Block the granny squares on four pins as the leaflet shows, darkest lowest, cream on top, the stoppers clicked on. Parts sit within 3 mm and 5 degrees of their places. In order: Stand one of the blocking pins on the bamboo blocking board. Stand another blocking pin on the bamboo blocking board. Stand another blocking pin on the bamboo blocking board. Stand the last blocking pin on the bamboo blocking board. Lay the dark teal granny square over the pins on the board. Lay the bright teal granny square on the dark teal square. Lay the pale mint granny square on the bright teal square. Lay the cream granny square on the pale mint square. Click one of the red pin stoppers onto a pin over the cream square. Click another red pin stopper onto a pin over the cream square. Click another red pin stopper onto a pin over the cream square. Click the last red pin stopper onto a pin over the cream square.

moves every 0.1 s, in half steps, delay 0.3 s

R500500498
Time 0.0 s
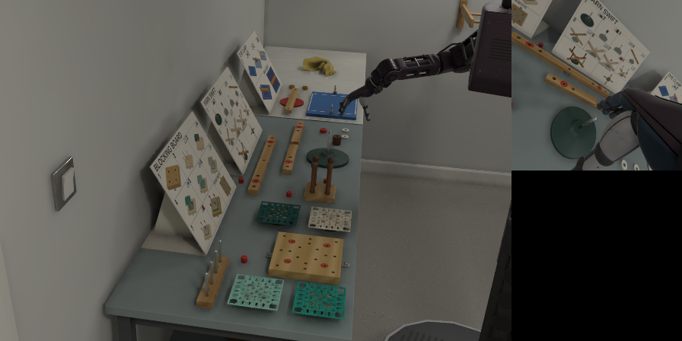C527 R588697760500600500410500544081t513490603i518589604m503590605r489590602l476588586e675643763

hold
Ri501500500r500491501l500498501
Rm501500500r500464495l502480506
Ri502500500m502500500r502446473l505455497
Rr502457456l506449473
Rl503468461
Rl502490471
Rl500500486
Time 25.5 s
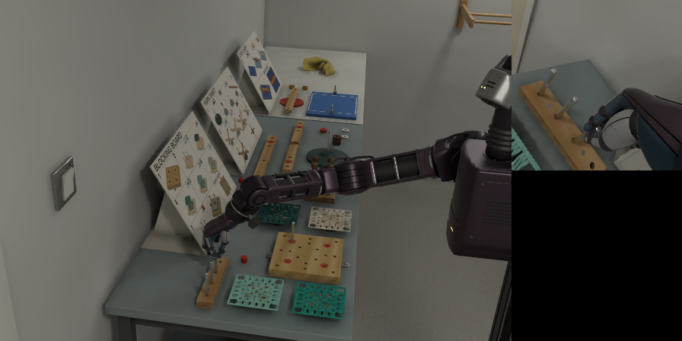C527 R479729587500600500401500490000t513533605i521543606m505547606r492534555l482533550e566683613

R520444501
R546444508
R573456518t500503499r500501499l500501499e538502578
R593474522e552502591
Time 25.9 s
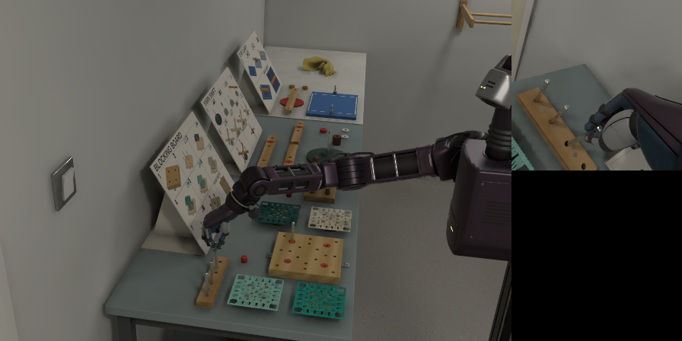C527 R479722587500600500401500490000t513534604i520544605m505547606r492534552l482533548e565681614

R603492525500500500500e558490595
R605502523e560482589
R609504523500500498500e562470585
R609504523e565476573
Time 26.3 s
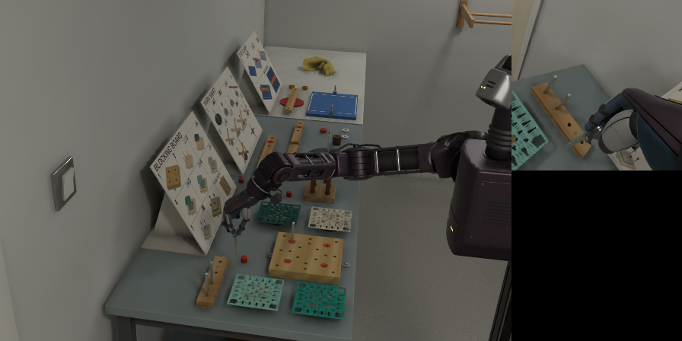C527 R494713591499600500401499490000t513533604i520544605m505547605r492535551l482534546e572681628

R605506523
R595514521
R573522516
R546526508
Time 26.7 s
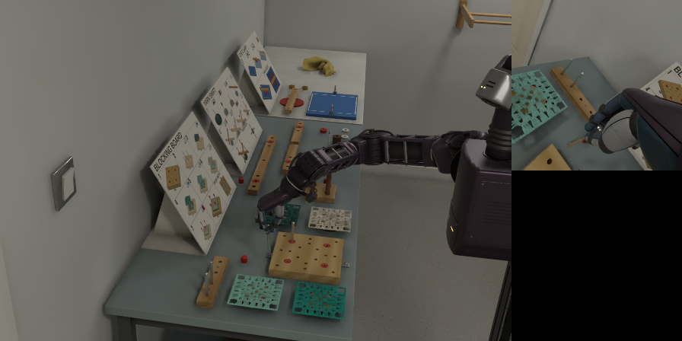C527 R516714596498600501400498490000t513533604i520544605m505547605r492535551l482534546e585677646

R522522503
hold
R502504498500500498500
hold
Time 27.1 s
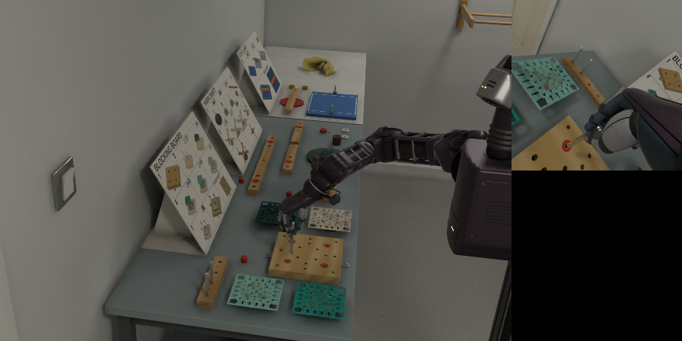C527 R528717599499600500400499490000t513533604i520544605m505547605r492535551l482534546e596677653

hold
R496508500
R490516504500500502500
R490520504
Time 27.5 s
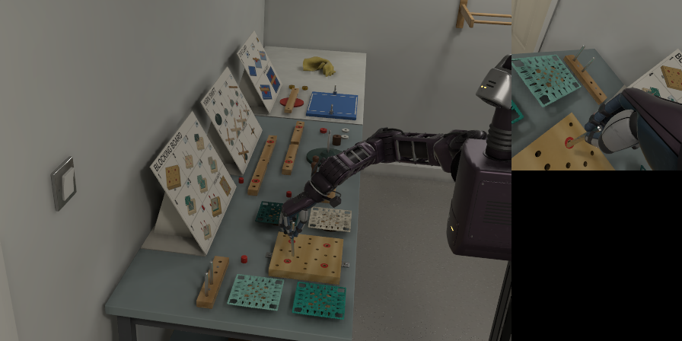C527 R529719599500600500400500490000t513533604i520544605m505547605r492535551l482534546e597678653

R492518504500500504500
R492514502
R494514502
R498516500
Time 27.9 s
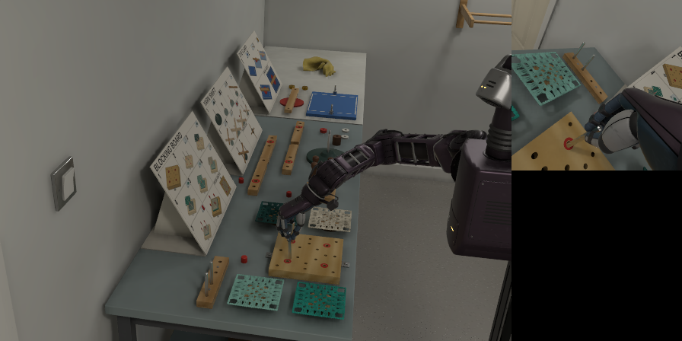C527 R527722600499600500400499490000t513533604i520544605m505547605r492535551l482534546e597679653

R502520498
R504522498t499503499m500497498
R506520498
R504512498
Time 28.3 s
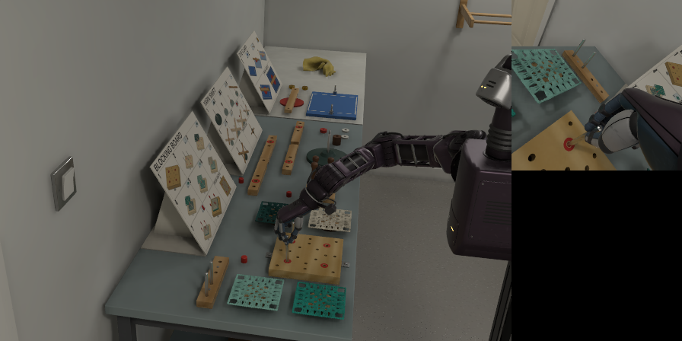C527 R526726601498600500401498490000t513533604i520544605m505547605r492535551l482534546e597681653

hold
hold
hold
Rt500501500m500498500
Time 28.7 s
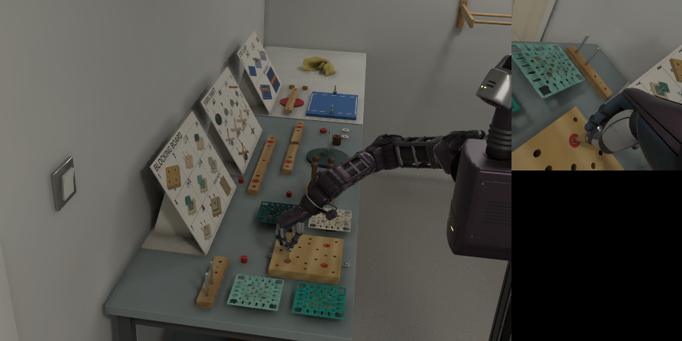C527 R527729601498600500401498490000t512533604i520544605m505547605r492535551l482534546e598682652

Rt501500500i500501500m500499500
Rt500498500i500502500m500502500
Rt500496500i500505500m500505500
Rt500491500i502513501m500510500r500500501l500500501
Ri500512500r500500502
Ri499507500m500504500r500499503l500500501
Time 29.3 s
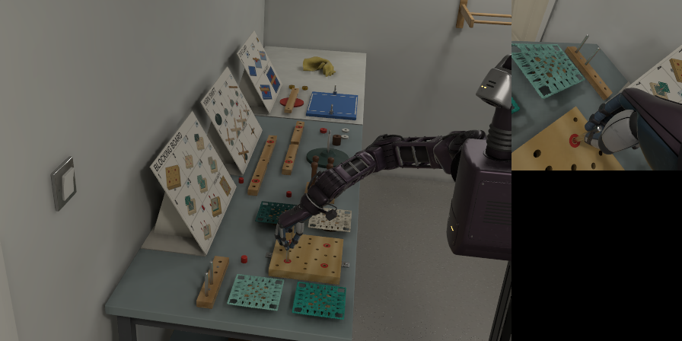C527 R527729601498600500401498490002t513532604i520545605m505548605r492535551l482534546e598683652

Rr500499503l501499503
Ri500499500m500499500
Ri500499500
hold
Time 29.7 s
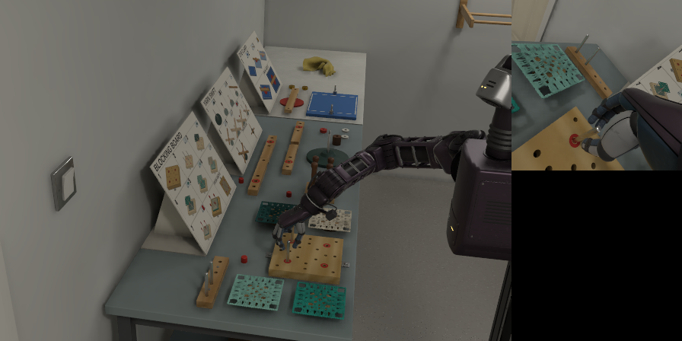C527 R527729601498600500401498490020t513524604i520556606m505557605r492534553l482534547e598683652

hold
R500480498
R498460496
R483444487
R461442476502500498500
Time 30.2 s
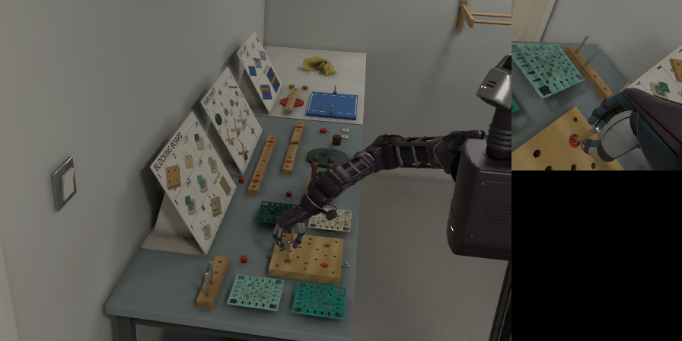C527 R527729601498600500401498490020t513523604i520555605m505556605r492534555l482533550e598683652

R432458461e432484461
R410478450e421490442
R399492445500500500500
R397496443
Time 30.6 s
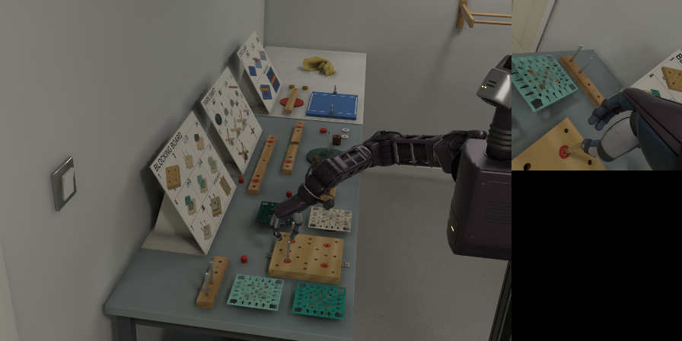C527 R524721599498600500401498490020t513523604i520555605m505556605r492534555l482533550e593679651

R397498443500500500500
R397498443
R401502445
R410506450
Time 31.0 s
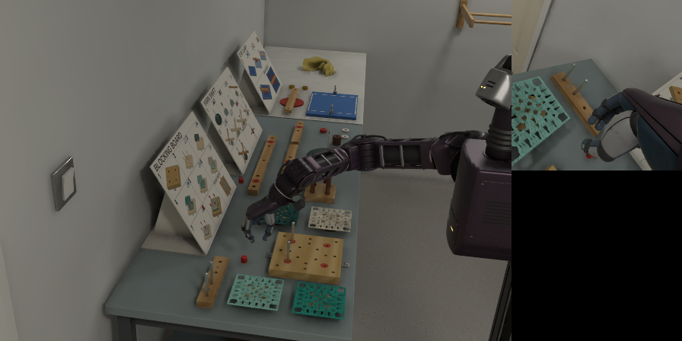C527 R503717588500600500400500490020t513523604i520555605m505556605r492534555l482533550e577678637

R434512463
R459514476
R482512489
hold
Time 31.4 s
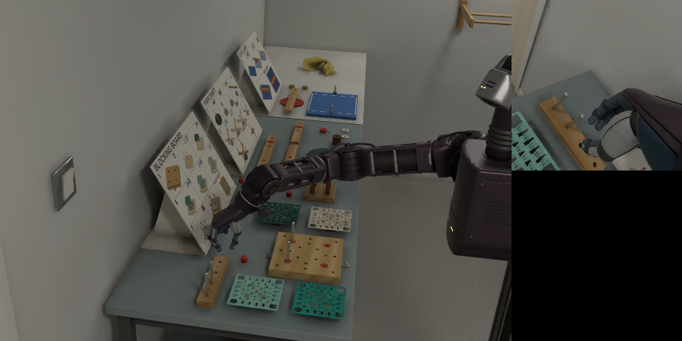C527 R485717579501600500401501490020t513523604i520555605m505556605r492534555l482533550e564675616

hold
R502500500500500500500
hold
hold
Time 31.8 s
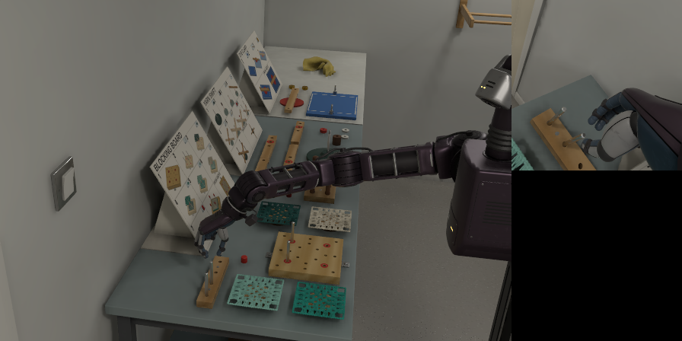C527 R478719575500600500401500490020t513523604i520555605m505556605r492534555l482533550e561675608

R500510498
R498522496
R498532496
R500532498
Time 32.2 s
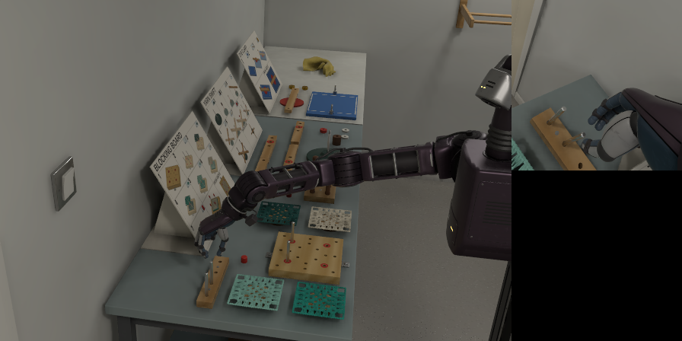C527 R478720575500600500401500490020t513523604i520555605m505556605r492534555l482533550e561675608

R502530498
R502524498
R502514498
hold
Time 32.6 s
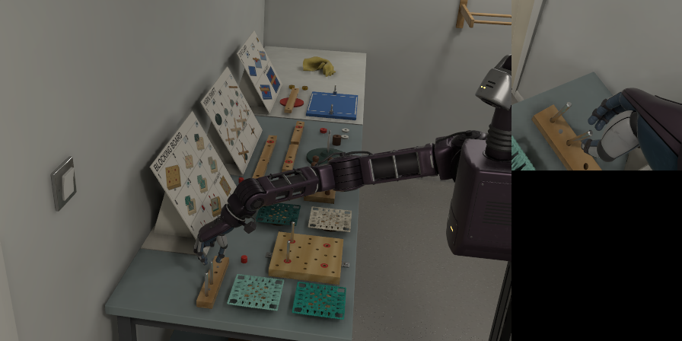C527 R477725575500600500401500490020t513523604i520555605m505556605r492534555l482533550e561677606

R502500498
hold
hold
Rt500504500i500494500m500495500
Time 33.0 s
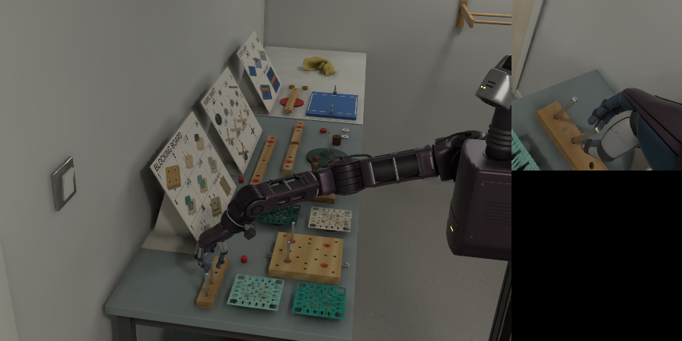C527 R477729574500600500401500490020t513523604i520555605m505556605r492534555l482533550e562679605

hold
Rt500504500i500494500m500495500
Rt500504500i500494500m500495500
Rt500504500i500494500m500495500
Rt500504500i500494500m500495500
Rt500504500i500495499m500494499
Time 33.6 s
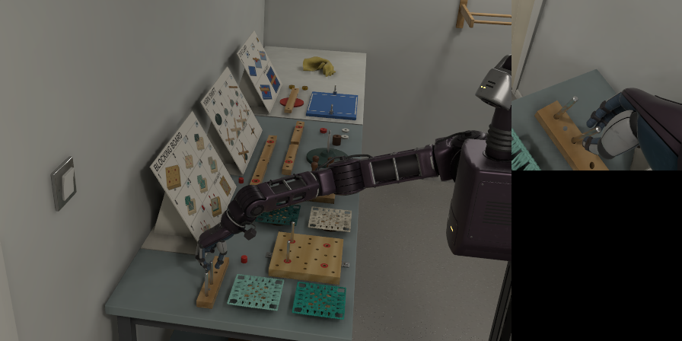C527 R477729574500600500401500490011t513527604i520550606m505551605r492534555l482533550e562679605

Rt500504500
Rt500504499i499497499m500498499
Rt500505498r500500498l500500498
R500490498
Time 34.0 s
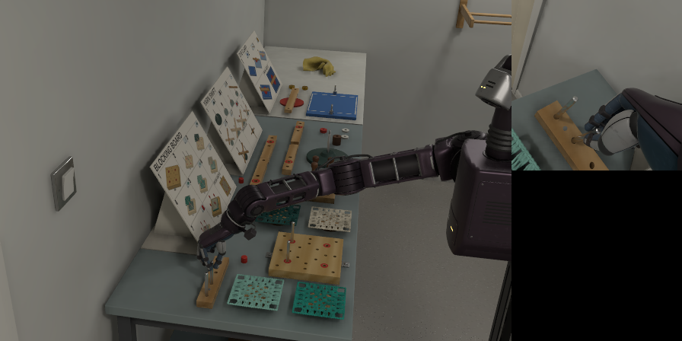C527 R477729574500600500401500490002t513530605i520544606m505546606r492534555l482533550e562679605

R500474498r500500497l500500498
R502458500500498500500l500500498
R504448500500494500500e495472520
R513444513500484500500
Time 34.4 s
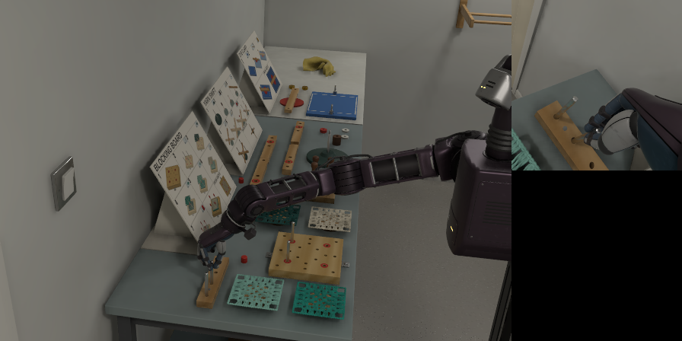C527 R477728574500600500401500490000t513531604i520543606m505545606r492534554l482533548e562679605

R530442533500474500500t500503499m500497498r499501499
R549456558500468500500
R562474575500466500500
R572492580500468498500
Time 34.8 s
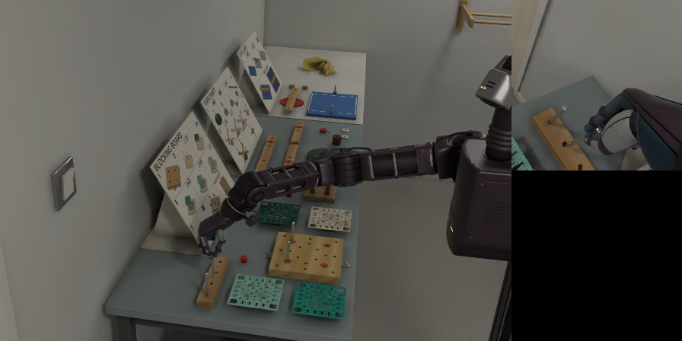C527 R478719575500600500401500485000t513531604i520542606m505546606r492534552l482533547e561674610

R578498576500468498500
R585500570500468498500
R589500566500470498500
R593500563500472498500
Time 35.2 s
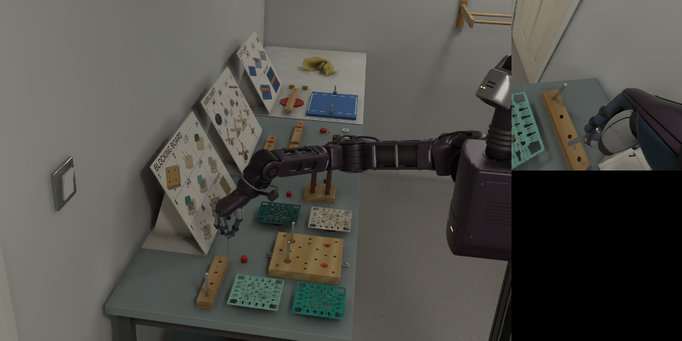C527 R487713587499600500406499466000t513531604i520542605m506545605r491534551l482533546e570674629

R597500561498472498500t500504499i501500500m500498499e583490572
R599500555498472498500
R600500551500472498500
R602500547500472498500
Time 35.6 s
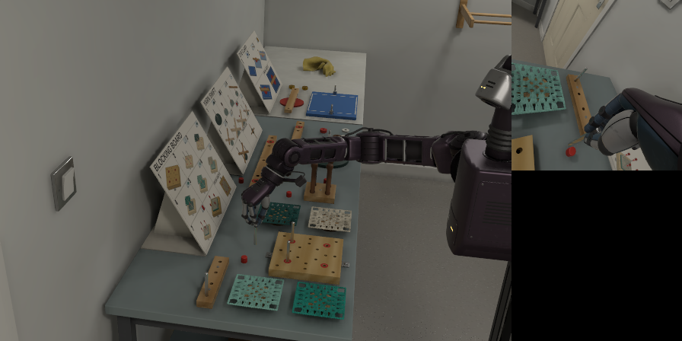C527 R507713604499600501417500445000t513531604i520542605m506545605r491534551l482533546e585675646

R602502543500470498500
R606502537500468498500
R609504527500468498500
R603508519500470498500
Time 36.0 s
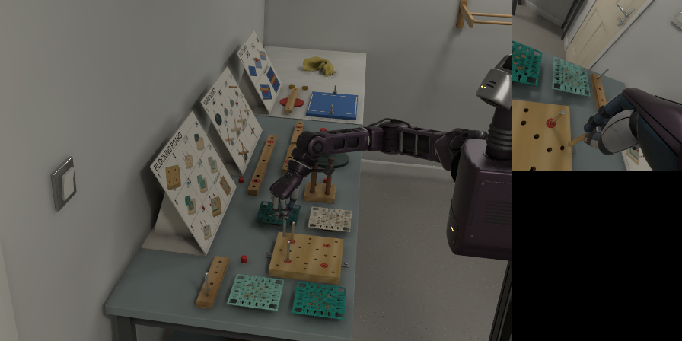C527 R527713614499600501429500430000t513532604i521542606m506546605r491534551l482533546e602673658

R595518515500470498500
R572524511498474498500
R542526506498480498500
R516520501500486500500
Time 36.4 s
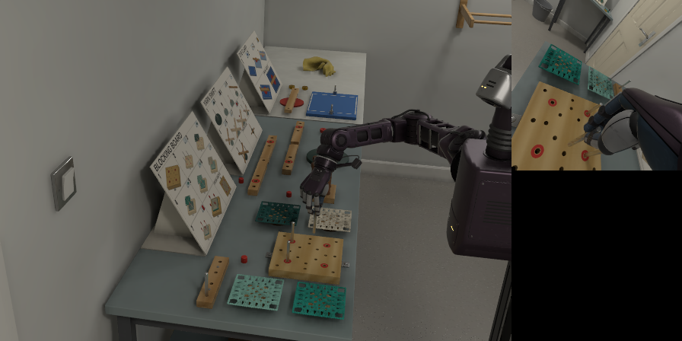C527 R548714621499600501445500416000t513532604i521542606m506546605r491534551l482533546e620667665

hold
R500502498500498498500
hold
hold
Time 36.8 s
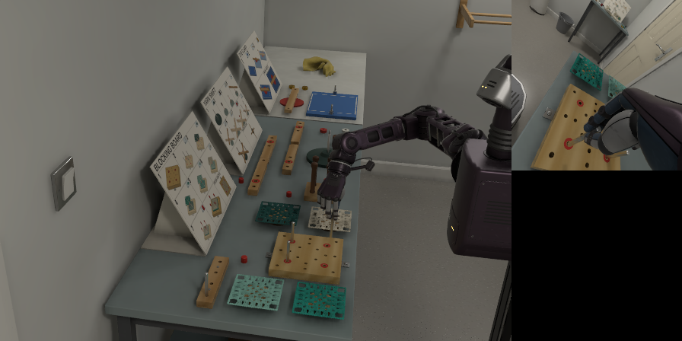C527 R558718623500600500457500410000t513532604i521542606m506546605r491534551l482533546e627665666

hold
hold
hold
R498500498
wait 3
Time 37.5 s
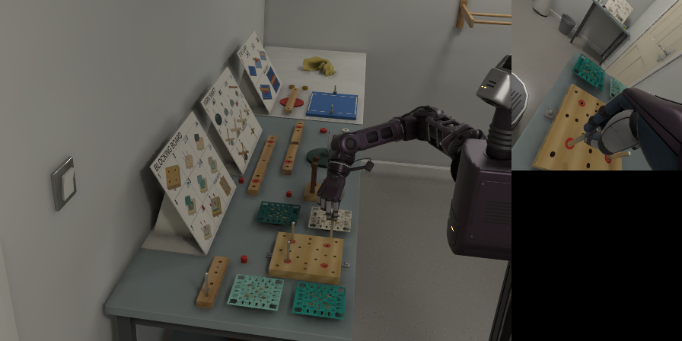C527 R558719623500600500459500409000t513532604i521542606m506546605r491534551l482533546e626665666

R496508494
R490518492
R488520491
R490518492
R492514494
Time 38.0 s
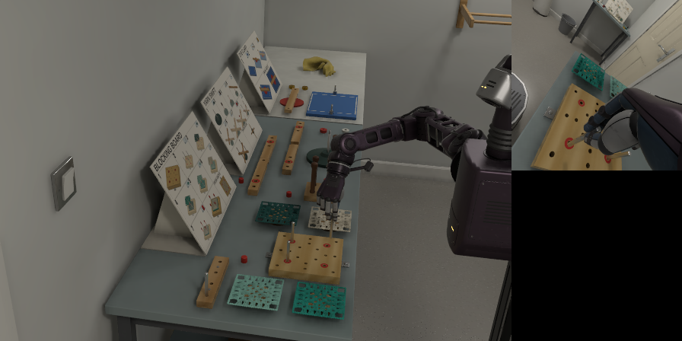C527 R557719622500600500459500409000t513532604i521542606m506546605r491534551l482533546e626666666

R494514494
R496516496
R500520498
R502522500
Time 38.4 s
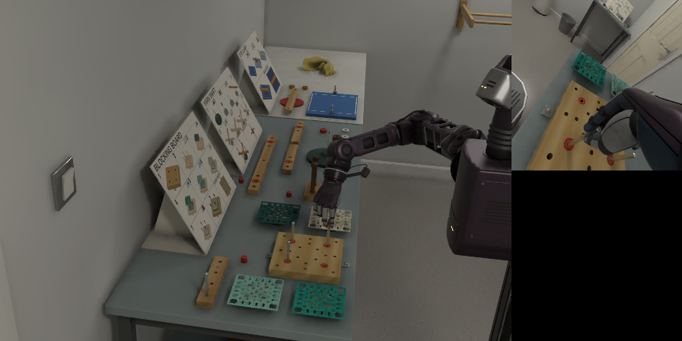C527 R555723621500600500459500409000t513532604i521542606m506546605r491534551l482533546e623669665

R502522502
hold
hold
R502500498
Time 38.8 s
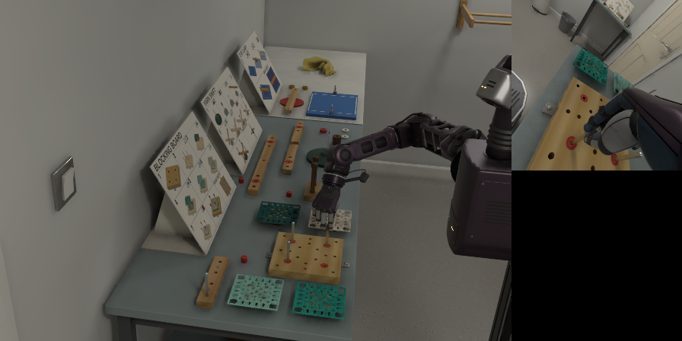C527 R555727621500600500459500409000t513532604i521542606m506546605r491534551l482533546e623670665

hold
hold
Rt501502500m500499500
Rt499500500m500499500
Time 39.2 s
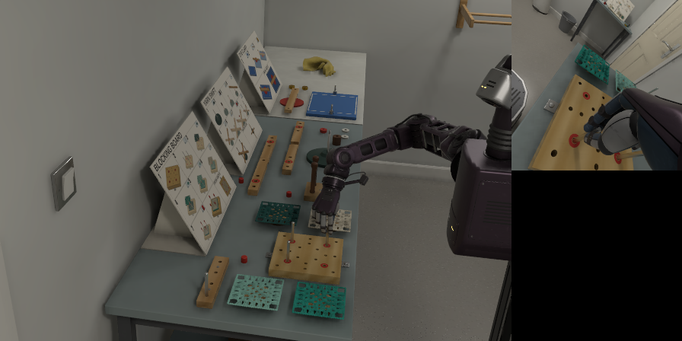C527 R555729622500600500459500409000t513532604i521542606m506546605r491534551l482533546e623671665

Rt500498500i500502500m500502500
Rt500496500i501505500m500504500
Rt500490500i501513500m500510500r500500501l500500501
Rt500492500i500514500m500509500r500500502
Rt499496500i499509500m500506500r500499502l500499502
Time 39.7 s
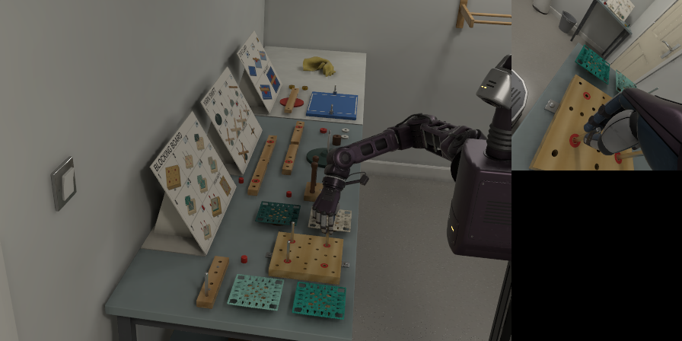C527 R555729622500600500459500409002t513530604i521543605m506547605r491534551l482533546e623671665

Rm500502500r500499502l501499502
Ri499500500r500500502l500500501
Rl500500501
Rr500500501
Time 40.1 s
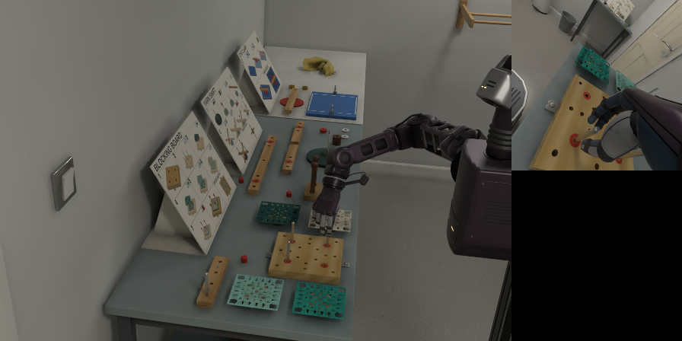C527 R555729622500600500459500409021t513523604i521556605m506556605r491534553l482533548e623671665

Rr500500501l501500501
hold
hold
R500480498
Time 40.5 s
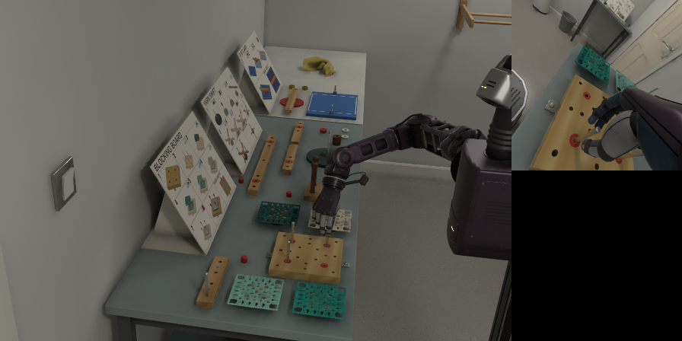C527 R555729622500600500459500409020t513523604i520556605m506556605r491534555l482532549e623671665

R498462496500502500500
R488446489500512500500
R473444479500522500500
R446458457500528500500e458504492
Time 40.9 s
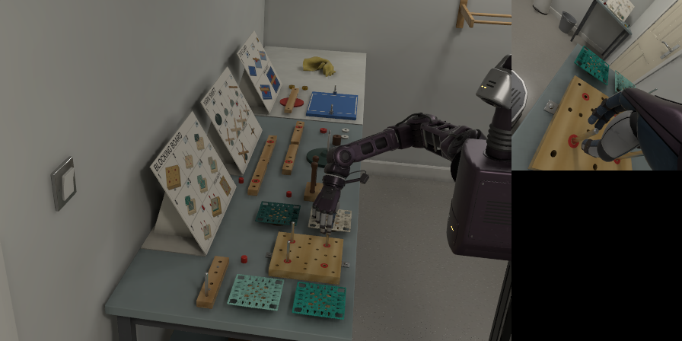C527 R555727622500600500459500409020t513523604i520556605m506556605r491534555l482533550e623670665

R421476438500530500500e427520480
R407490429500532500500
R403498427500532502500
R405500427500532502500
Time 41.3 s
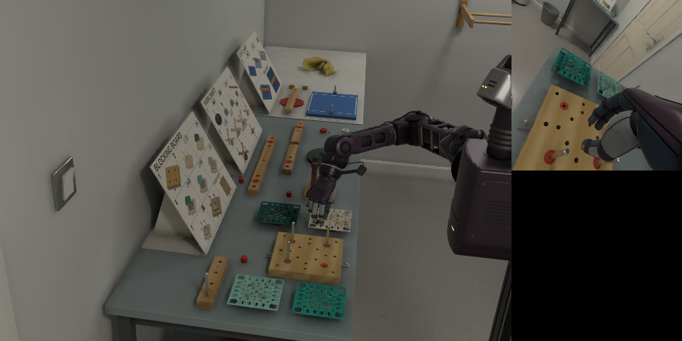C527 R550718617500600500448500415020t512523604i520556605m506556605r491534555l482533550e620669664

R407500429502532502500
R407498429502532502500
R405500427500534502500
R407500427500534502500
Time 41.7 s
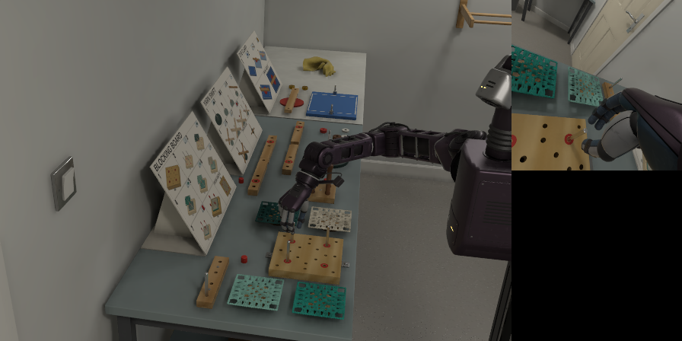C527 R528717602501600500428500430020t512523604i520556605m506556605r491534555l482533550e601675657

R407500427500534502500
R407500427502532502500
R407500427502532502500
R407500427502532502500
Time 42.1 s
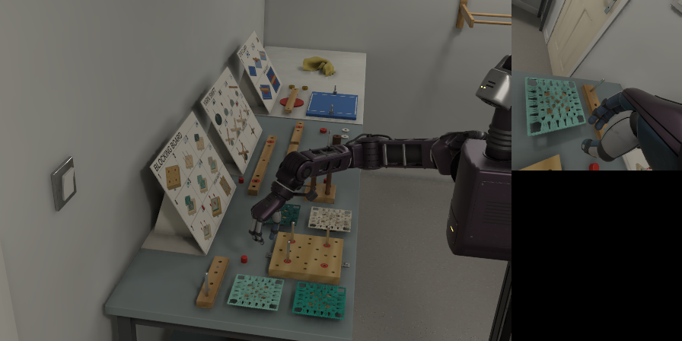C527 R509717587501600500414500449020t512523604i520556605m506556605r491534555l482533550e583679643

R407502427500530502500
R411506432500530502500
R423510440502528502500
R452514460502522502500
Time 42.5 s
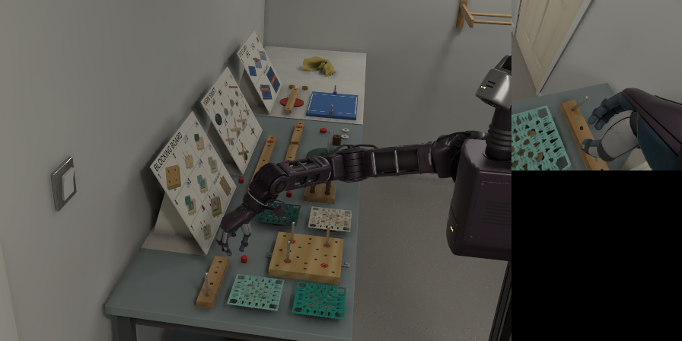C527 R489716573501600500405501470020t512523604i520556605m506556605r491534555l482533550e568679622

R479514481502516502500
R494510496500510502500
hold
hold
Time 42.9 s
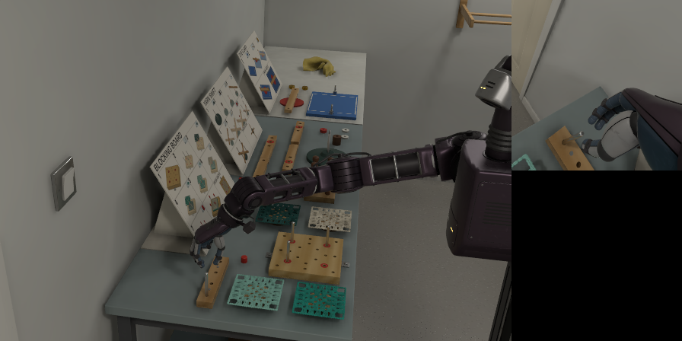C527 R476719562501600500401501486020t512523604i520556605m506556605r491534555l482533550e559674598

hold
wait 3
R504500500
hold
hold
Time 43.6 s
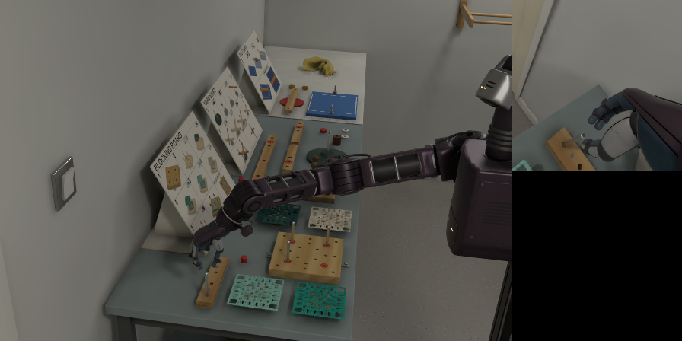C527 R475720562500600500401500490020t512523604i520556605m506556605r491534555l482533550e559674596

hold
R500510496
R500520496
R500530496
R500532498
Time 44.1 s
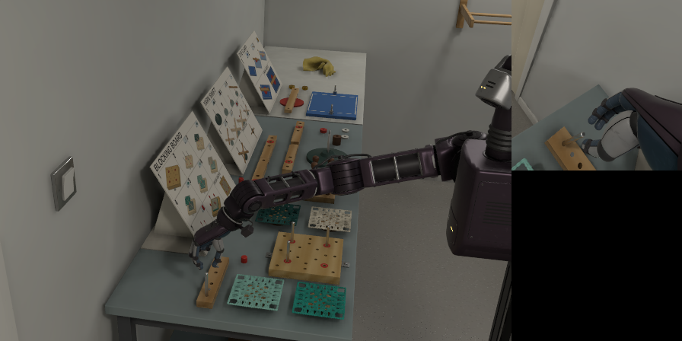C527 R475720563500600500401500490020t512523604i520556605m506556605r491534555l482533550e559675596

R500530498
R502524498
R502516498
hold
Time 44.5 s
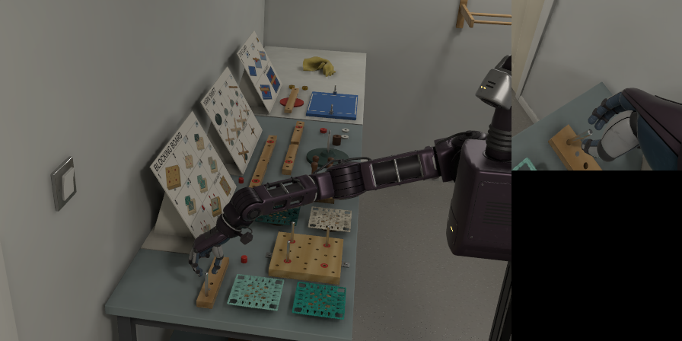C527 R475725562500600500401500489020t512523604i520556605m506556605r491534555l482533550e559676594

hold
hold
hold
Rt500505500i500495500m500494500
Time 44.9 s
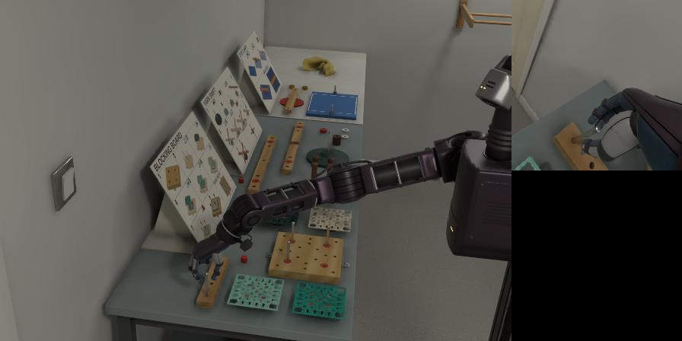C527 R475729562500600500401500489020t512523604i520556605m506556605r491534555l482533550e560678592

hold
Rt500505500i500494500m500494500
Rt500504500i500494500m499494500
Rt500504500i500494500m500494500
Rt500504500i500494500m500494500
Rt500505500i500494500m500495500
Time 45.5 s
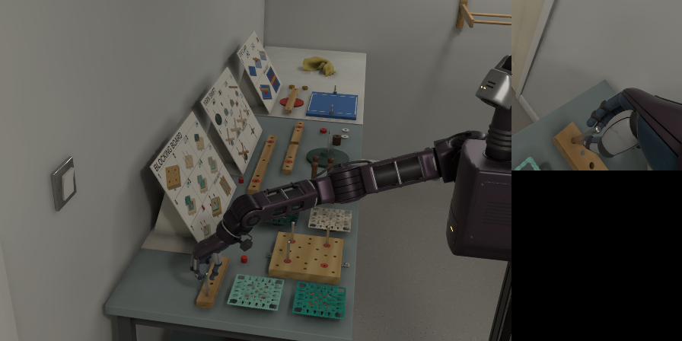C527 R475729562500600500401500490011t513528604i520551606m506551606r491534555l482533550e560678592

Rt500502499i499498499m500498499
R502496498t500505498i499498498m499498498r500500498l500501499
R502484498l500500498
R502466498t501507499i499496499m500496499r500500497
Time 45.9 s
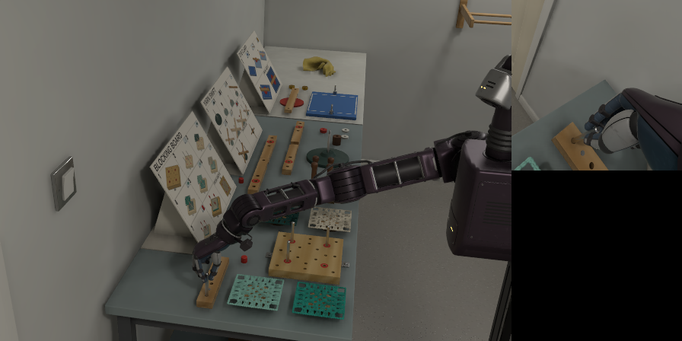C527 R475729562500600500401500490001t513531605i521545606m506544606r491534555l482533550e560678592

R504452500502496500500l500500498e495476522
R510444502500492500500
R533442514500482500500
R561448525500476500500t500506498r500501499l500501499
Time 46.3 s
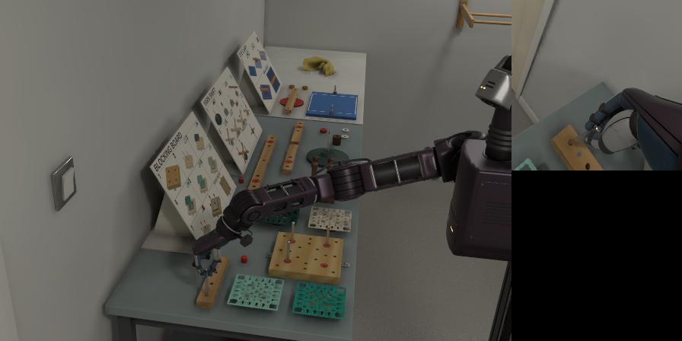C527 R475725562500600500401500489000t513532605i520545606m505544605r492534553l482533548e559677593

R584466538500474500500
R598486543500474498500
R602500543500474498500
R604502543500474498500
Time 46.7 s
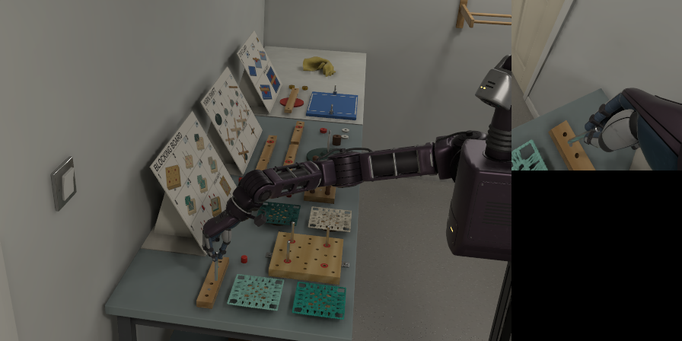C527 R481715565499600501402499479000t513532605i520545606m506543606r492534552l482533547e561675607

R602502543500474498500
R602500543500474496500e566502585
R602502541500476496500e568494579
R602502541500476498500
